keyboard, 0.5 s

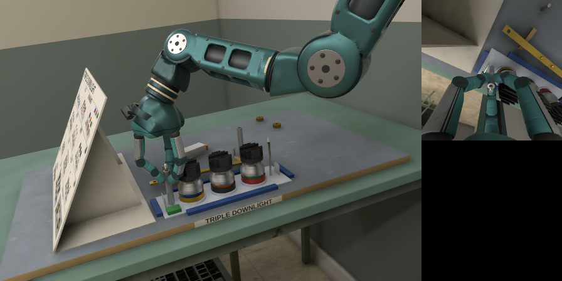R -124 314 654, -1 100 -2, 94 2 35, 7, tips 0 -11 152, 9 5 151, -12 7 152. Base. Camera 1219, -4 36 93, 99 11 0

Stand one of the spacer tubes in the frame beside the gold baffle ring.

> f1 z3 thumb 1 -11 5 index 10 5 5 middle -14 11 9
